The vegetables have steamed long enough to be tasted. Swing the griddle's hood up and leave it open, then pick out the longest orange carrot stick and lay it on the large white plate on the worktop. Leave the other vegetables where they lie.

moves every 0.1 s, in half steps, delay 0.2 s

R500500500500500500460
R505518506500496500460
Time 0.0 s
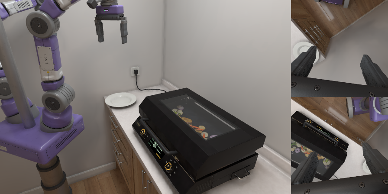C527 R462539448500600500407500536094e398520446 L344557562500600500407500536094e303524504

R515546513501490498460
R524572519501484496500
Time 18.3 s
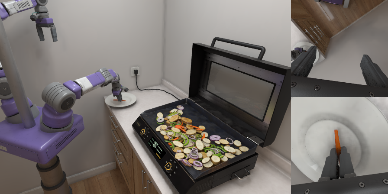C527 R441691609509595529474530408009e429608523 L343557562500600500407500536094e303524504

hold
hold
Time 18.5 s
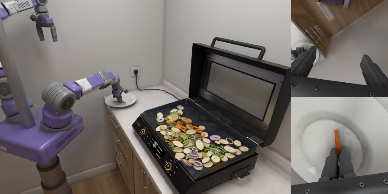C527 R441693609508595530474531409009e429609523 L344557562500600500407500536094e303524504

hold
R500500500500500500516
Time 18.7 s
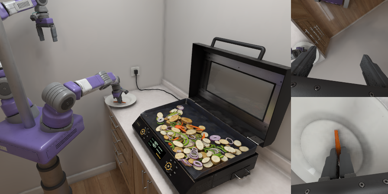C527 R441693609509595530474531409009e429609523 L343557562500600500407500536094e303524504

hold
hold
hold
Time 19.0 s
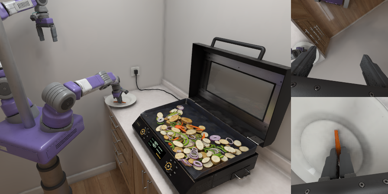C527 R441694609509595530474531409010e429609523 L344557562500600500407500536094e303524504

hold
R501482498
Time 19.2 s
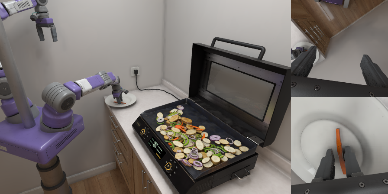C527 R441693609509595530474531409025e429609523 L344557562500600500407500536094e303524504

R501456498
R498430491e532440484
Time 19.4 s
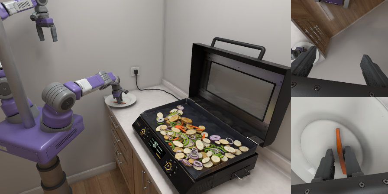C527 R441692609508595530474531409025e430608523 L344557562500600500407500536094e303524504

R492412479e538416478
R490406468e536402469
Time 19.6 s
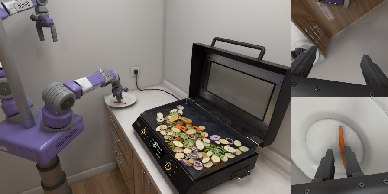C527 R441685608509595530474531409025e433601521 L344557562500600500407500536094e303524504

R487414459e533410466
R487428459e525422464
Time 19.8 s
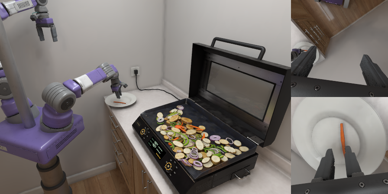C527 R439672604509595530474531409025e437590518 L344557562500600500407500536094e303524504

R490442464
R492464477
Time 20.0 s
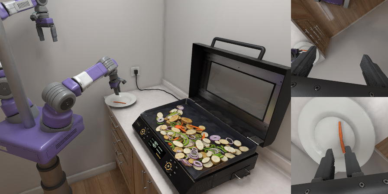C527 R438664599509595530474531409025e440581514 L344557562500600500407500536094e303524504

R496486491
hold
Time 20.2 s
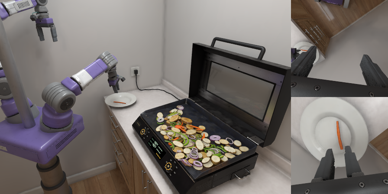C527 R438661597509595530474531409025e441576512 L344557562500600500407500536094e303524504

hold
hold
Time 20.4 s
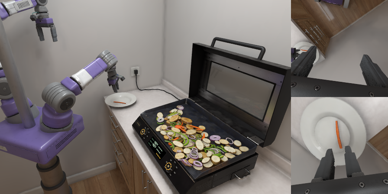C527 R437661597509595530474531409025e441576511 L344557562500600500407500536094e303524504

hold
hold
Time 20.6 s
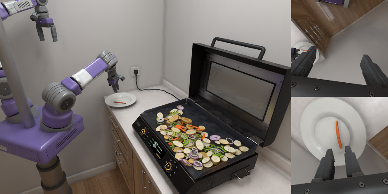C527 R437661597509595530474531409025e441576511 L344557562500600500407500536094e303524504

hold
hold
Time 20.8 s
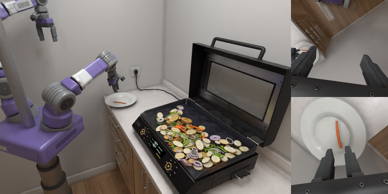C527 R437661597509595530474531409025e441576511 L344557562500600500407500536094e303524504

hold
hold
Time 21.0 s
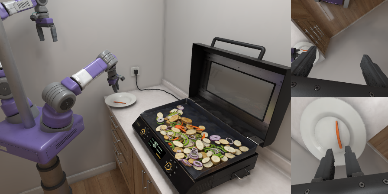C527 R437661597509595530474531409025e441576511 L344557562500600500407500536094e303524504

hold
hold
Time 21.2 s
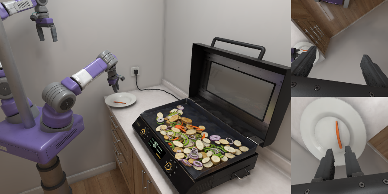C527 R437661597509595530474531409025e441576511 L344557562500600500407500536094e303524504

hold
hold
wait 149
done
